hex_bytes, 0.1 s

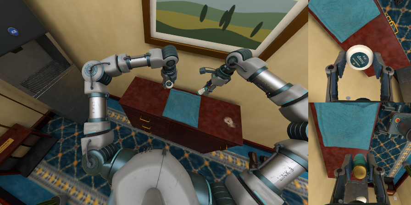R 304 472 378, -14 99 7, -20 4 -98, 28. L 90 479 432, 12 98 18, -85 19 -49, 51. Base. Head 18 58. Camera 1690, 0 85 53, 100 0 0

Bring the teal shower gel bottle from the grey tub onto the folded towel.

83E7A88878327668A4C537F87AC88D7E982D810887800800800800800
